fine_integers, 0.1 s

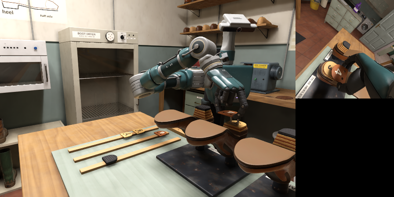R 516 -156 1030, 1 0 -100, 81 59 1, 48, tips 15 15 124, 23 77 126, 6 78 125, -10 43 56, -22 42 51. Base. Camera 1098 -396 1208, -97 -2 -23, -3 100 1
51627,-15625,102961,14177,27921,145,4784,1530,1470,12431,2339,7747,12562,639,7760,12499,-975,4253,5633,-2183,4199,5097,0,0,0

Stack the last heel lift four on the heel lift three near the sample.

51673,-13677,102715,14186,27916,164,3252,1532,2218,12330,2317,7293,12487,636,7325,12400,-1012,4303,5686,-2153,4204,5088,-3,-4,0
